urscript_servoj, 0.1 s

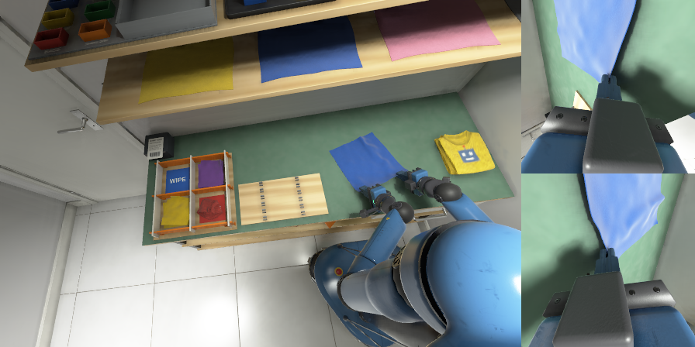R joints -19 -18 101 -4 -42 -83, 446 -100 33, 65 17 -74, 72 19 67, 2. L joints -46 -15 99 -40 -67 -18, 402 68 33, 65 17 -74, -72 -19 -67, 2. Torso joints 744. Base. Camera 113 432 1044, 39 6 -92, -10 -99 -11
servoj([-0.3360, -0.3121, 1.7704, -0.0766, -0.7295, -1.4554]) # right
rq_move(249) # right
servoj([-0.8072, -0.2535, 1.7234, -0.6925, -1.1641, -0.3210]) # left
rq_move(250) # left
set_torso([0.744])
set_base([0.000, 0.000, 0.0000])

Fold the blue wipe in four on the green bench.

servoj([-0.3415, -0.3492, 1.7831, -0.0845, -0.7050, -1.4443]) # right
rq_move(243) # right
servoj([-0.8569, -0.2696, 1.7240, -0.7034, -1.1842, -0.2707]) # left
rq_move(248) # left
set_base([0.000, 0.000, -0.0002])
